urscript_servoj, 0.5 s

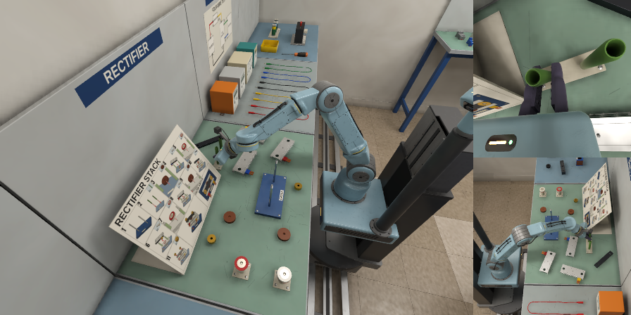R joints 5 30 33 95 -86 43 -108, 689 125 945, 72 -14 -68, -19 -98 0, 13. Torso joints 358. Base. Camera 417 805 1684, 18 -66 -73, -97 -24 -3
servoj([0.0925, 0.5267, 0.5678, 1.6536, -1.4946, 0.7526, -1.8838])
rq_move(209)
set_torso([0.358])
set_base([0.000, 0.000, 0.0000])

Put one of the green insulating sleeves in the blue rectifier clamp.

servoj([0.1081, 0.5020, 0.5936, 1.6102, -1.4191, 0.7908, -1.9939])
rq_move(255)
